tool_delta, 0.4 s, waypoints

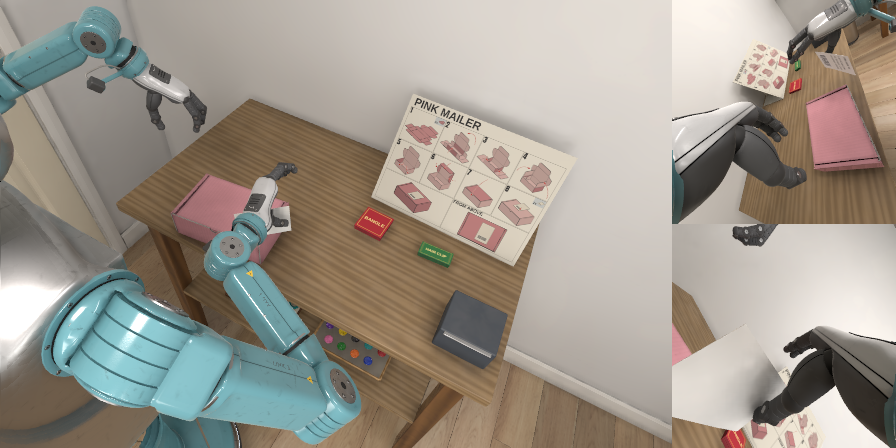R -55 636 601, 49 63 60, 2 -70 72, 96, tips 17 -7 123, 21 104 125, 4 106 126. L -303 574 744, -4 100 5, -99 -3 -11, 58, tips 15 -12 125, 21 -85 125, 4 -85 125. Base. Camera 841, 6 76 64, 100 -8 0

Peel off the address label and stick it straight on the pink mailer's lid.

R512537496499467491500t500500500i500502499m500499500 L508480439497496481485t500491500i500510500m500509500
